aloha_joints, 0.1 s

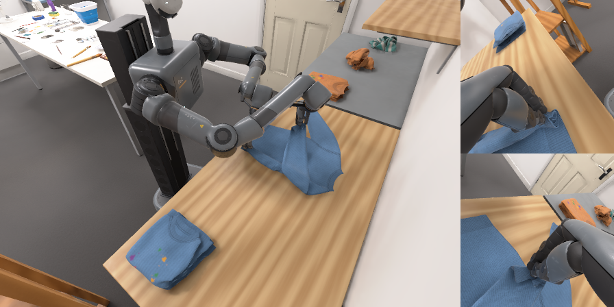R joints 70 26 -48 78 93 -79 -41, 588 71 112, -1 0 -100, -16 99 0, 0, tips 14 42 124, 23 46 123, 6 54 126, -13 48 121. L joints 57 49 -64 127 84 -59 -18, 385 -52 39, -1 0 -100, 21 98 0, 0, tips 14 -40 124, 24 -51 125, 6 -51 125, -13 -48 121. Torso joints 562. Camera 561 -737 733, -23 64 -73, 95 31 -3
[1.000, 0.849, -1.123, 2.223, 1.461, -1.033, -0.322, 0.00, 0.014, -0.040, 0.124, 0.024, -0.051, 0.125, 0.006, -0.051, 0.125, -0.013, -0.048, 0.121, 1.215, 0.452, -0.833, 1.359, 1.627, -1.375, -0.721, 0.00, 0.014, 0.042, 0.124, 0.023, 0.046, 0.123, 0.006, 0.054, 0.126, -0.013, 0.048, 0.121, 0.562]

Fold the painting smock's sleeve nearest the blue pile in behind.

[1.012, 0.818, -1.131, 2.214, 1.455, -1.040, -0.317, 0.00, 0.023, -0.079, 0.103, 0.022, -0.026, 0.112, 0.006, -0.039, 0.118, -0.013, -0.048, 0.121, 1.215, 0.452, -0.833, 1.359, 1.627, -1.375, -0.722, 0.00, 0.023, 0.080, 0.103, 0.022, 0.026, 0.113, 0.006, 0.039, 0.119, -0.012, 0.048, 0.120, 0.562]
